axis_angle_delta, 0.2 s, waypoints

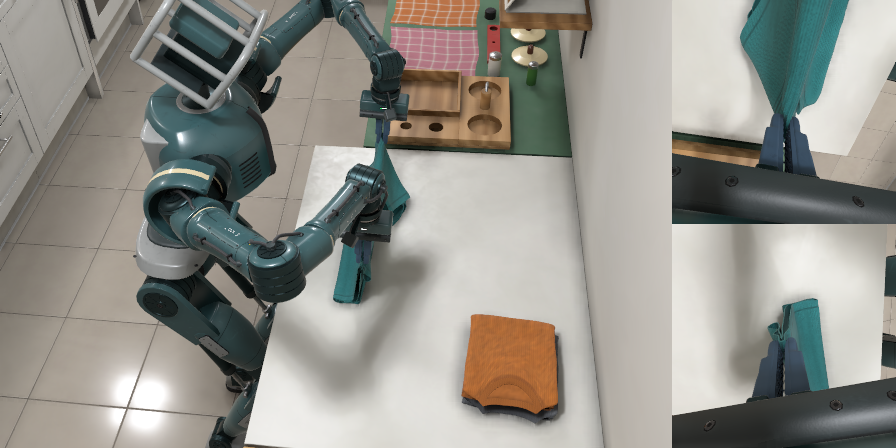R 374 -155 942, -5 0 -100, -100 -1 5, 4. L 373 237 944, -6 0 -100, -100 -1 6, 4. Base. Camera 545 -1289 2177, -14 70 -70, 99 15 -5

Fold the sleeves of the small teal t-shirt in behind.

right position: -2.0 0.0 1.4; rotation: -0.01 1.00 0.00 2.7; gripper: 0.7
left position: -2.1 0.0 1.3; rotation: 0.00 1.00 0.01 2.6; gripper: 0.6
base: 0.0 0.0 0.0
